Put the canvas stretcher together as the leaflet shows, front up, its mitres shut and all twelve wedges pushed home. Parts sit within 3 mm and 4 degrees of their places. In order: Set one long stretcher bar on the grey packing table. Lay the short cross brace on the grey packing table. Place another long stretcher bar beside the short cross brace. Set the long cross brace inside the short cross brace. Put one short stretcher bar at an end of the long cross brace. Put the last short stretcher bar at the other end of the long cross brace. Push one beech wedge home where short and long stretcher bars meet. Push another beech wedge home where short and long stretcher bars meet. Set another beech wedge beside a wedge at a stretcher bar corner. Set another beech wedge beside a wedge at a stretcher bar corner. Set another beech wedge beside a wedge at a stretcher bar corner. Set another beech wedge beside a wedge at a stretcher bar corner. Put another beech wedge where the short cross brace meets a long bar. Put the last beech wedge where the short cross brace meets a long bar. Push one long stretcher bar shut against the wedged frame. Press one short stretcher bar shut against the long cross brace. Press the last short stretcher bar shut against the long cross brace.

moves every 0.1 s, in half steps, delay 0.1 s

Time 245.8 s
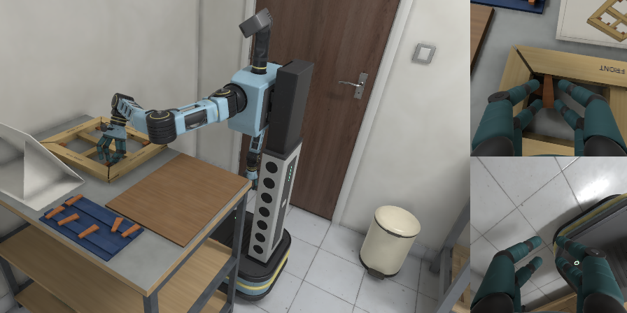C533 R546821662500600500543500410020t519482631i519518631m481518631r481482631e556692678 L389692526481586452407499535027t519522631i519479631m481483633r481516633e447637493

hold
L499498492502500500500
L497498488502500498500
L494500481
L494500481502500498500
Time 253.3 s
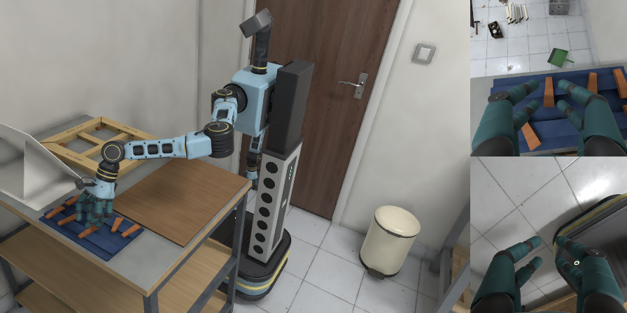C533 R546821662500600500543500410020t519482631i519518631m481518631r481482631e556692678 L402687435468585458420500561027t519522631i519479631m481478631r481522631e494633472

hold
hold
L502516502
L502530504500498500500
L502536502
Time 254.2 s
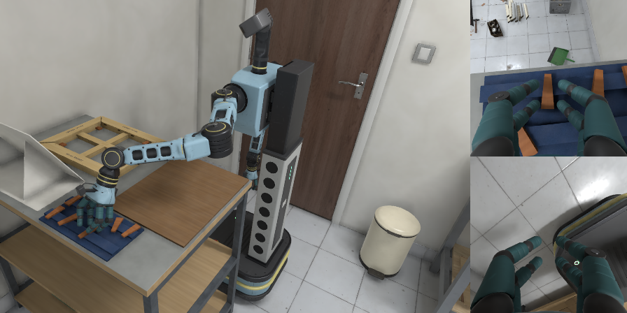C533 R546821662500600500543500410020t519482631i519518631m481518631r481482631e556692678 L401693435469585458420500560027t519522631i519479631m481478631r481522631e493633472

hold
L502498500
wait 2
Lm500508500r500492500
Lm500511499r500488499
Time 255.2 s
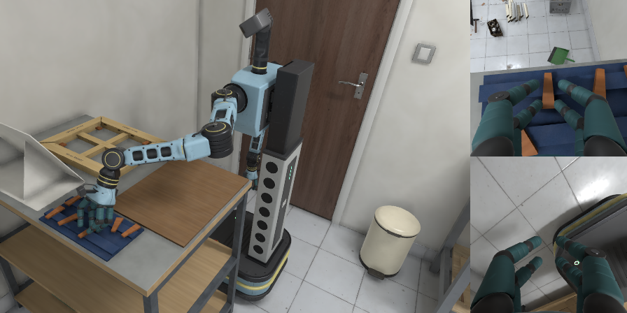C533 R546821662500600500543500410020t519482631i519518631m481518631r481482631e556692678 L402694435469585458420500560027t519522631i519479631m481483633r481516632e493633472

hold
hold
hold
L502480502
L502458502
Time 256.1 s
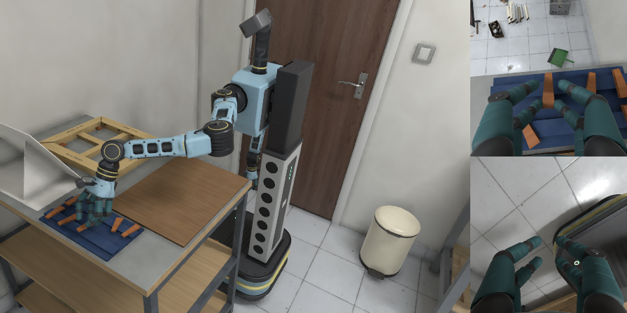C533 R546821662500600500543500410020t519482631i519518631m481518631r481482631e556692678 L402684435468585458420500560027t519522631i519479631m481484633r481516633e494631472

hold
hold
hold
B501500500
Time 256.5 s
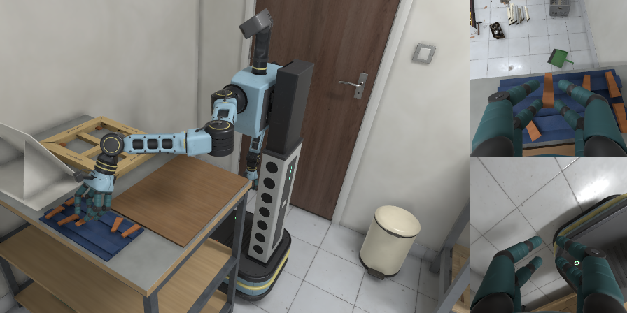C533 R546821662500600500543500410020t519482631i519518631m481518631r481482631e556692679 L402681435469585458420500560027t519522631i519479631m481484633r481516633e494631472

B510500500
L500498502 B524500501
B537500501
L489500509498500500500 B541500501
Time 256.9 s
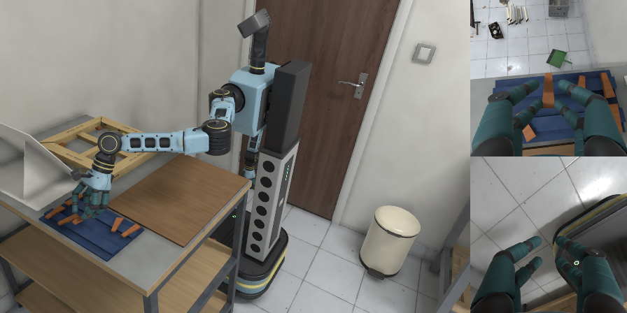C533 R541821665500600500543500410020t519482631i519518631m481518631r481482631e552692681 L398681437468585458420499560027t519522631i519479631m481484633r481516633e491631474

B534499501
B519499501
hold
hold
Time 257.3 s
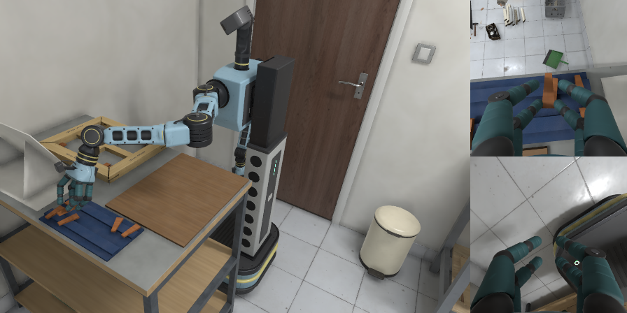C533 R530821671501600500543499410020t519482631i519518631m481518631r481482631e540692689 L386681445469585457420500560027t519522631i519479631m481484633r481516633e480631481

hold
hold
hold
hold
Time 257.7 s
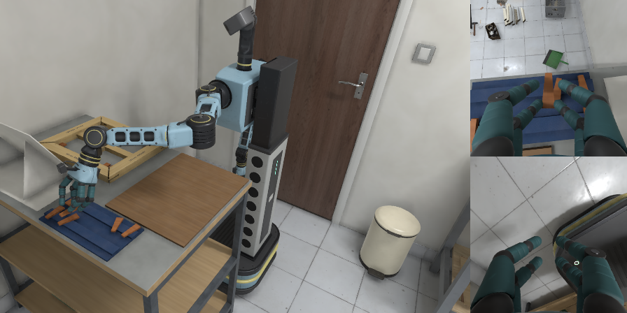C533 R530821671500600500543500410020t519482631i519518631m481518631r481482631e540692689 L386681444468585457420500560027t519522631i519479631m481484633r481516633e479631481

hold
hold
hold
hold
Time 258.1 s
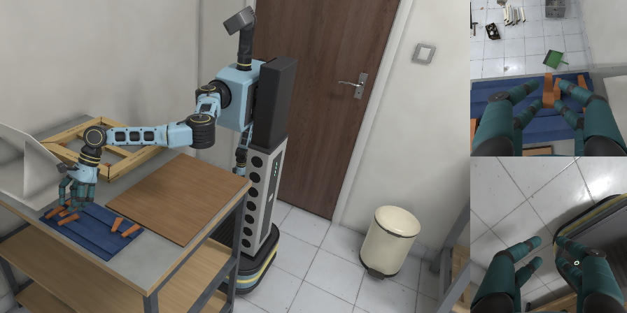C533 R530821671500600500543500410020t519482631i519518631m481518631r481482631e540692689 L387681444468585457420500560027t519522631i519479631m481484633r481516633e479631481

L503488545
L507480587
L509478622500502500500e516494500
L507482636e504494500
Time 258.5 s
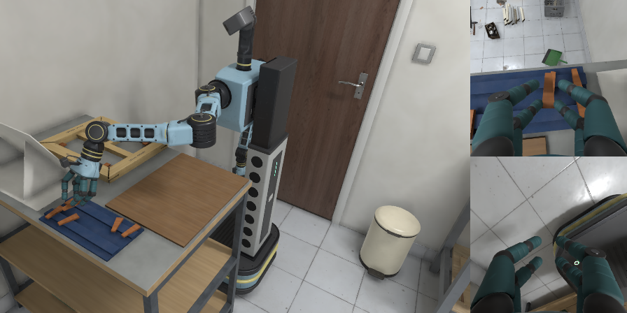C533 R530821671500600500543500410020t519482631i519518631m481518631r481482631e540692689 L387679454468584457420500560027t519522631i519479631m481484633r481516633e481630481

L505488639e490496501
L501492641e476496501
L497496640e462502502
L491498642500502500500e445506504
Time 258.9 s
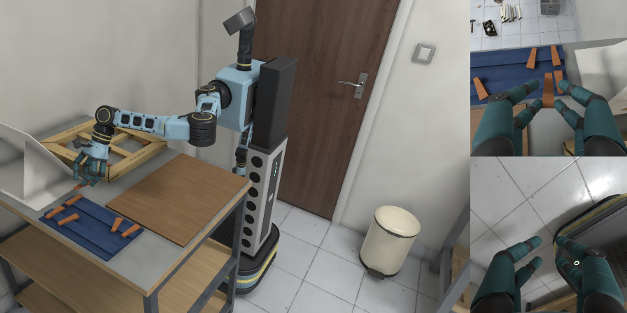C533 R530821671500600500543500410020t519482631i519518631m481518631r481482631e540692689 L387678477468584457420500560027t519522631i519479631m481484633r481516633e479630481

L485498639
L477500640
L469502637502502498500
L461504635
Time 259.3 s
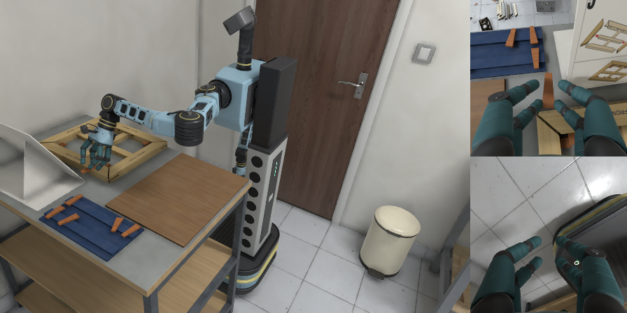C533 R530821671500600500543500410020t519482631i519518631m481518631r481482631e540692688 L383678500467584457421500561027t519522631i519479631m481484633r481516633e466631483

L452506630502502500500
L444506625500502500500
L434508622
L429508617500504500500
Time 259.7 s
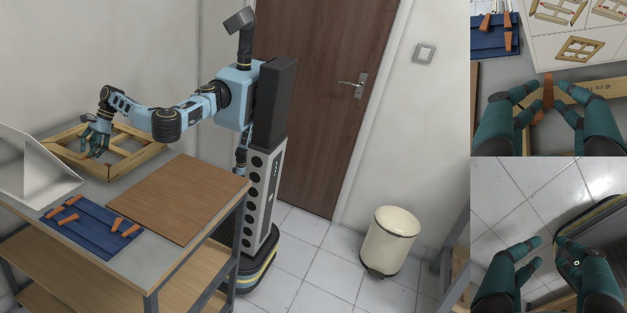C533 R530821671500600500543500410020t519482631i519518631m481518631r481482631e540692688 L374679520468585458421501562027t519522631i519479631m481484633r481516633e447633490

L421510614
L416512608
L412512603
L409514601e416514608
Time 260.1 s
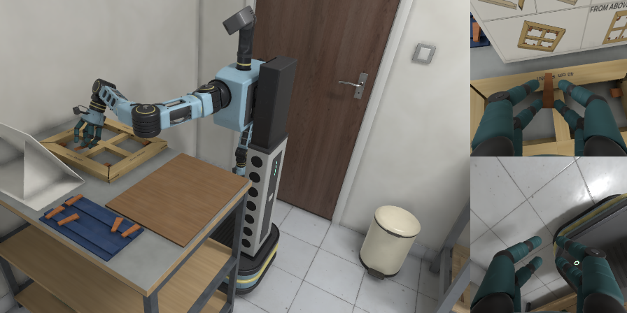C533 R530821671500600500543500410020t519482631i519518631m481518631r481482631e540692688 L360681538468585458422501562027t519522631i519479631m481484633r481516633e430637505

L405516596e425510615
L403518592500504504500
L408526585
L420534572
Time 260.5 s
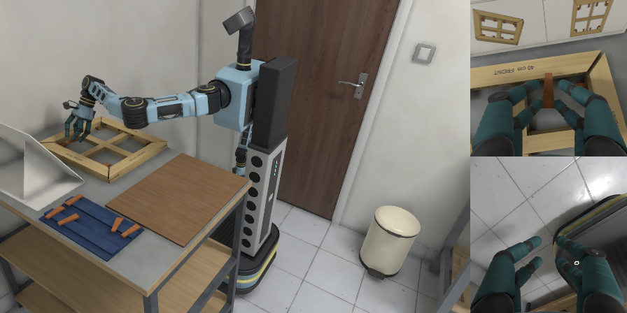C533 R530821671500600500543500410020t519482631i519518631m481518631r481482631e540692689 L344685553468585458422502563027t519522631i519479631m481484633r481516633e418639524

L445542546
L471542523
L489530505
L498516498
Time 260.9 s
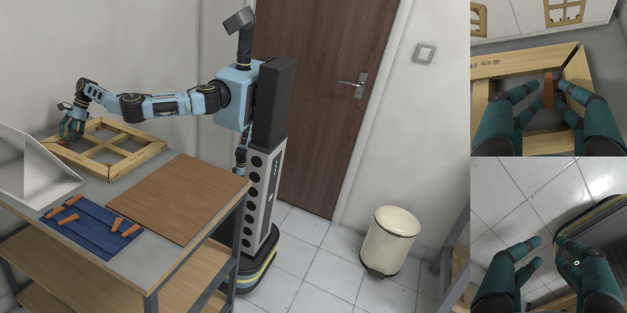C533 R530821671500600500543500410020t519482631i519518631m481518631r481482631e540692689 L337691560467585458423501563027t519522631i519479631m481484633r481516633e415641534

hold
hold
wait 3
L504498498
L504498496
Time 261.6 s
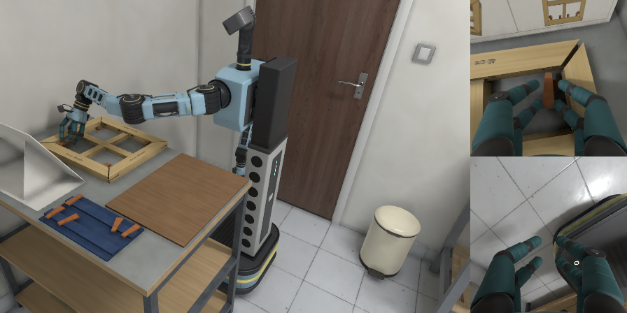C533 R530821671500600500543500410020t519482631i519518631m481518631r481482631e540692689 L337692559466584458423500564027t519522631i519479631m481484633r481516633e415641534

hold
hold
hold
hold
L502498500e498488504
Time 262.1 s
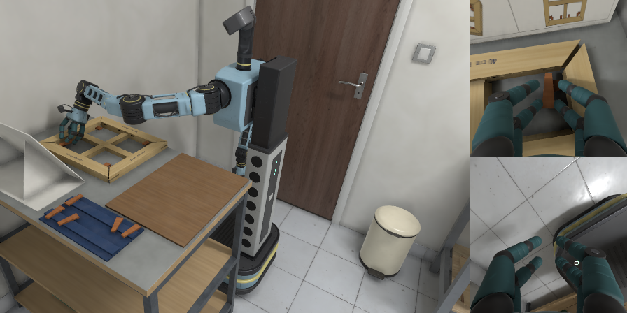C533 R530821671500600500543500410020t519482631i519518631m481518631r481482631e540692689 L337692559466584458423500564027t519522631i519479631m481484633r481516633e415641534

Le498480504
Le498464502
Le495460506
Re500502502 Le497456508
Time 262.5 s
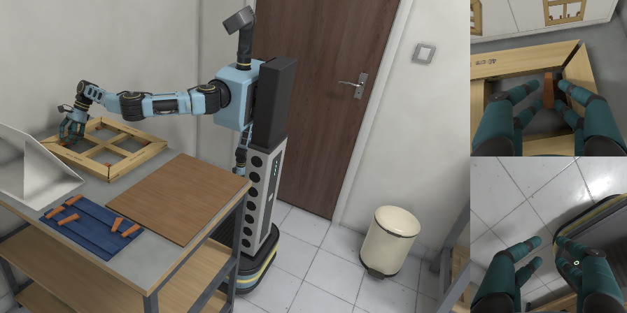C533 R530821671500600500543500410020t519482631i519518631m481518631r481482631e540692688 L337692559466584458423500564027t519522631i519479631m481484633r481516633e415637534

Le499458510
Le501458510
hold
hold
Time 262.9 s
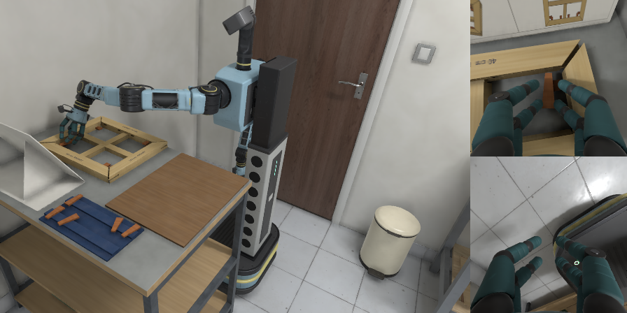C533 R530821671500600500543500410020t519482631i519518631m481518631r481482631e540692688 L337692559466584458423500564027t519522631i519479631m481484633r481516633e415630535

hold
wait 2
L502498498
L502498498500502500500
L499498494
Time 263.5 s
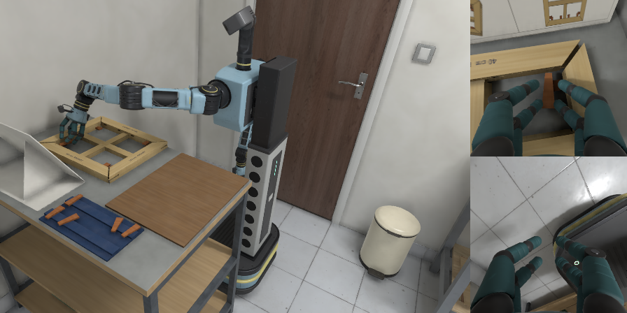C533 R530821671500600500543500410020t519482631i519518631m481518631r481482631e540692689 L337692559466584458423500564027t519522631i519479631m481484633r481516633e415630535

L495498489
L494498485
L494498485
L495498489
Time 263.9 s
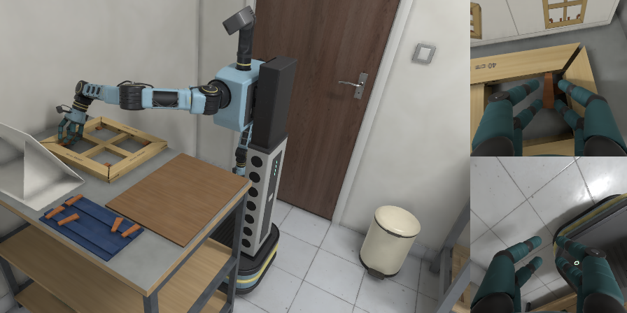C533 R530821671500600500543500410020t519482631i519518631m481518631r481482631e540692689 L336692557466584459423500564027t519522631i519479631m481484633r481516633e415630534

L499498494
hold
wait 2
L499498494
L495498489
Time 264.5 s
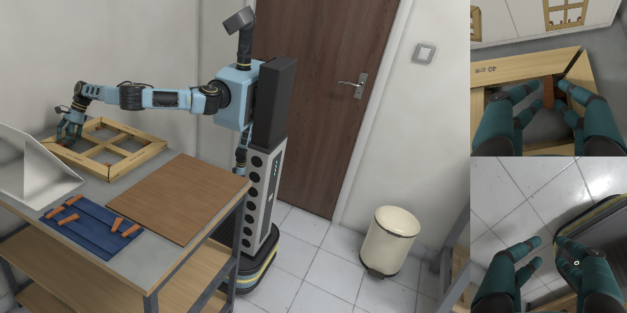C533 R530821671500600500543500410020t519482631i519518631m481518631r481482631e540692689 L335692556466584459424500564027t519522631i519479631m481484633r481516633e415630534

L492498485
L492498485
L495498489
hold
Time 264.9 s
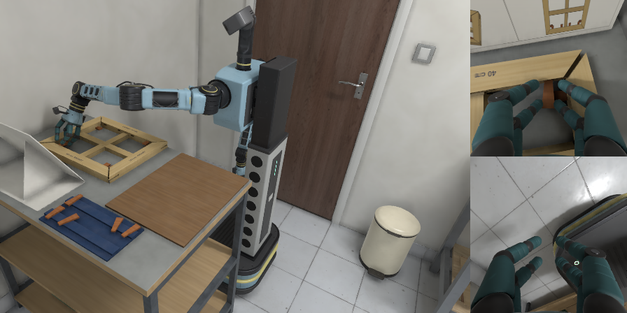C533 R530821671500600500543500410020t519482631i519518631m481518631r481482631e540692689 L334692554466584459424500564027t519522631i519479631m481484633r481516633e415630534

hold
L502498498
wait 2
Lm500488500r500505500
Lm500489500r500508500
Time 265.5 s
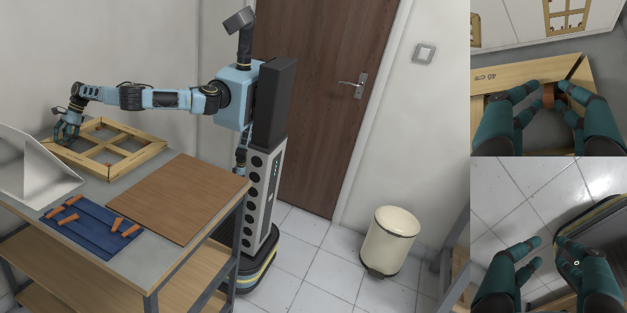C533 R530821671500600500543500410020t519482631i519518631m481518631r481482631e540692689 L333692553466584459424500564027t519522631i519479631m481484633r481516633e415630534

Lm500490499r500510500
Lm500491499r500505500
Lm500497499r500499499
Lm500500499r500495498
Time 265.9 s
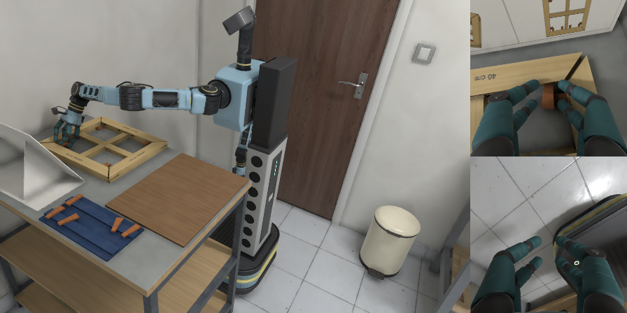C533 R530821671500600500543500410020t519482631i519518631m481518631r481482631e540692689 L333692553466584459424500564027t519522631i519479631m481472633r481523632e415630534

hold
Lr500498499
Lm500501499
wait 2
L507500507
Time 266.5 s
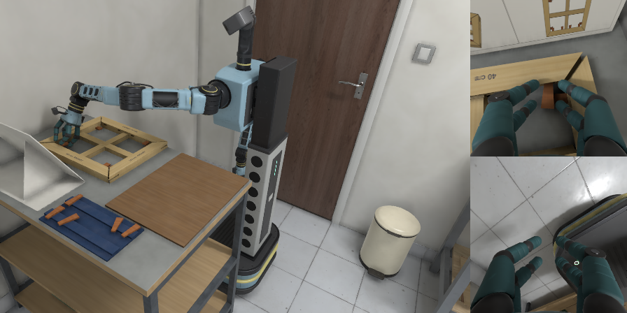C533 R530821671500600500543500410020t519482631i519518631m481518631r481482631e540692689 L333692553466584459424500564027t519522631i519479631m481473631r481519631e415630534

L515500514
L522502517498492500500
L527500511498484498500
L530500501496480496500
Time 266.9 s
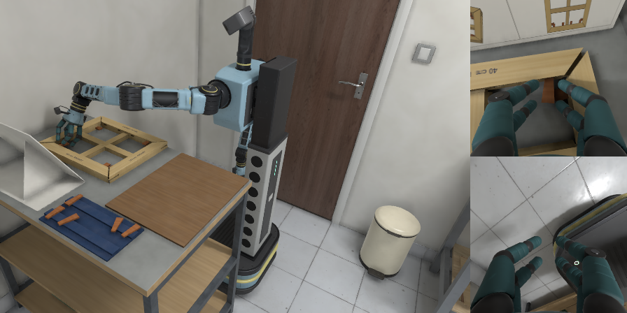C533 R530821671500600500543500410020t519482631i519518631m481518631r481482631e540692689 L336693556467584457421501562027t519522631i519479631m481473631r481519631e415630535

L529498491496478496500
L528498483498480496500
L522498480498482496500
L510498485
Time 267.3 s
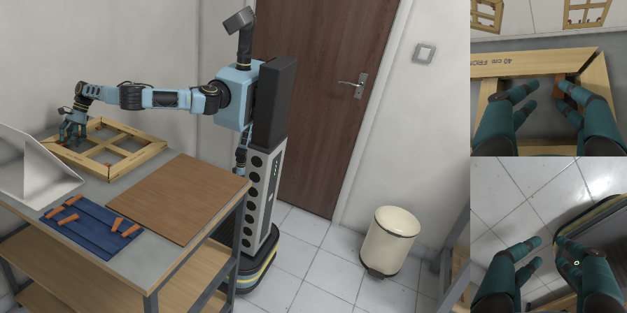C533 R530821671500600500543500410020t519482631i519518631m481518631r481482631e540692689 L340693554474584453415503552027t519522631i519479631m481473631r481519631e415630534

L497498492
L488498497
L484496498
L484496498
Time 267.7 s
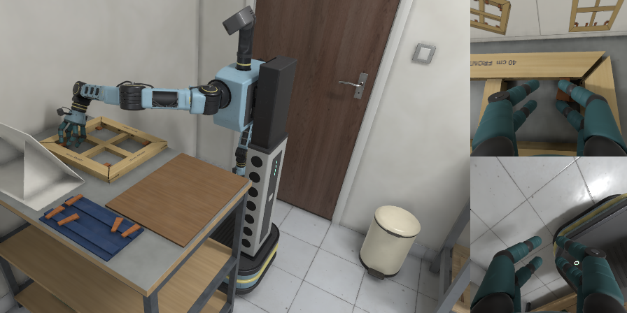C533 R530821671500600500543500410020t519482631i519518631m481518631r481482631e540692689 L339693552477584452414505550027t519522631i519479631m481473631r481519631e414631537

L484496496
L487496495
L491496491
L495498493500500502500
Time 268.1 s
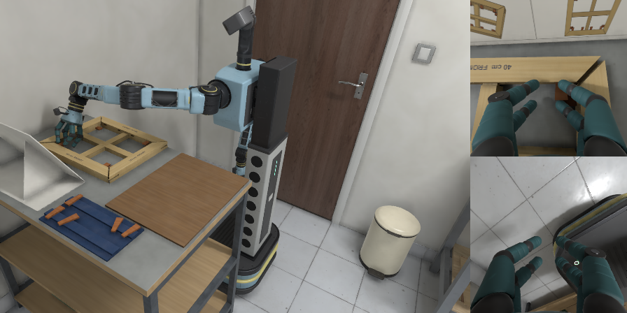C533 R530821671500600500543500410020t519482631i519518631m481518631r481482631e540692689 L336692552477584452414505550027t519522631i519479631m481473631r481519631e414631539

L500498496
L504498502
L505494507
L503478510
